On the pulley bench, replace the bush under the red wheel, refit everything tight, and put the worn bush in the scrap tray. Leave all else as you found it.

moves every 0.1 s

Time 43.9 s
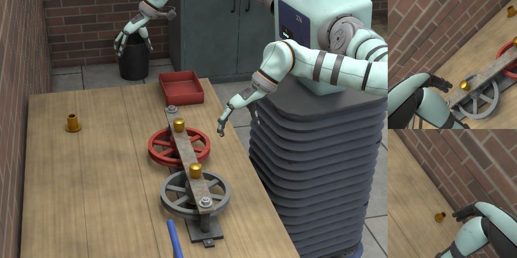C532 R451681645500600500407500463081t513490603i518589604m503590605e485638728 L523686547500600500593500536081t513510603i518411604m503411605e616647532

R501499501 L501498501
B500503499
B500512496
R501498500 B501523493
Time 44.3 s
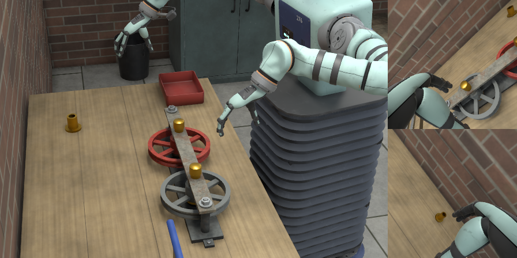C532 R452681645500600500407500464081t513490603i518589604m503590605e486638727 L523685546501600499593500536081t513510603i518411604m503411605e616647530

B501534489
B501544486
B501553484
B502558482
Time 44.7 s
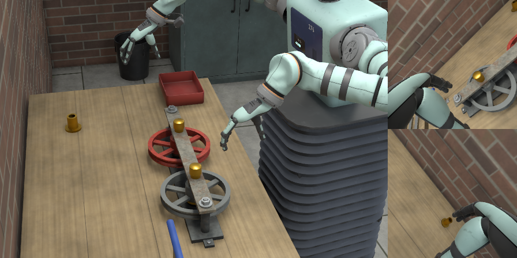C532 R457681632500600500406500467081t513490603i518589604m503590605e494638714 L525686531500600499595500532081t513510603i518411604m503411605e617647512

B502562480
B502565479
B502565480
B502562481
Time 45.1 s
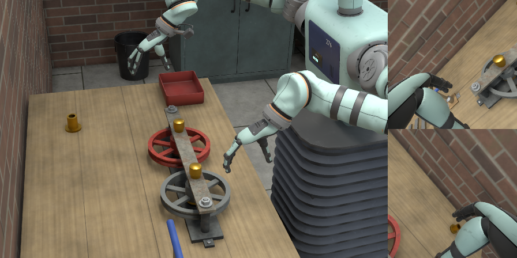C532 R466681612500600500403500474081t513490603i518589604m503590605e507638694 L526686506500600500597500526081t513510603i518411604m503411605e616647484

B502558482
B502552483
B501544486
B501534489
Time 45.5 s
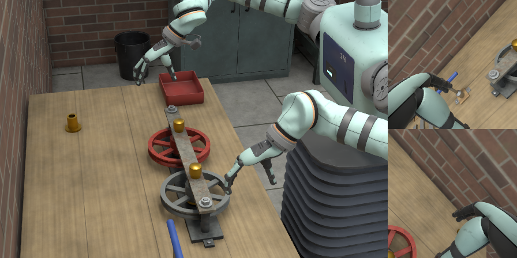C532 R470681598500600501402500478081t513490603i518589604m503590605e516638677 L526686490500600500598500521081t513510603i518411604m503411605e614648461

B501523493
B500511496
hold
hold
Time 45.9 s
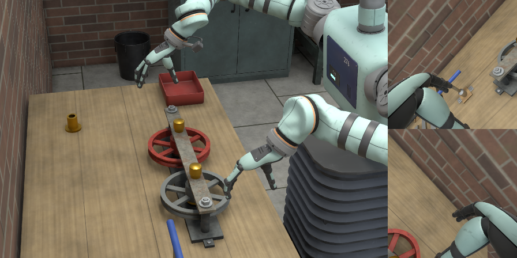C532 R471681595500600500402500480081t513490603i518589604m503590605e519638672 L525686486500600500598500520081t513510603i518411604m503411605e613648455

hold
hold
hold
hold
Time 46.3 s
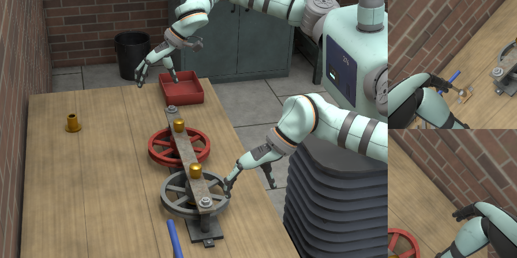C532 R471681595500600500402500480081t513490603i518589604m503590605e518638672 L525686486500600500598500520081t513510603i518411604m503411605e614647455

hold
hold
hold
hold
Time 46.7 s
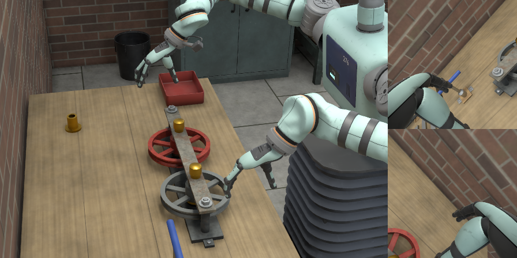C532 R471681595500600500402500480081t513490603i518589604m503590605e518638672 L525686486500600500598500520081t513510603i518411604m503411605e614647455

R501502500e500498498 L501502500e499498501
R500510500e499497498 L500510500e499494502
R500515501e498501498 L500515500e500497502
R500514501e498503499 L501513501e500499503
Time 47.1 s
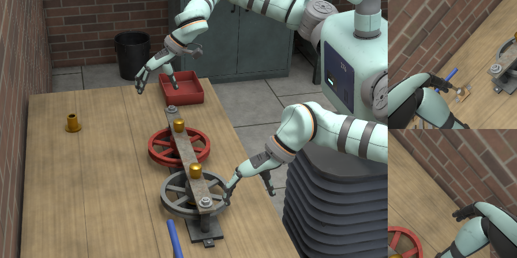C532 R471686595500600500402500480081t513490603i518589604m503590605e518637671 L525692486500600500598500520081t513510603i518411604m503411605e614646456

R501505501e500498499 L502505501e501497503
R503498502e501495499 Le501498501
L503496501
hold
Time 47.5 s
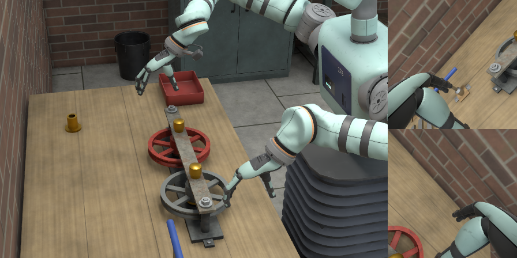C532 R471687595500600500402500480081t513490603i518589604m503590605e519636672 L525692486500600500598500520081t513510603i518411604m503411605e615643457

hold
hold
R500500500
R502500498498501499500
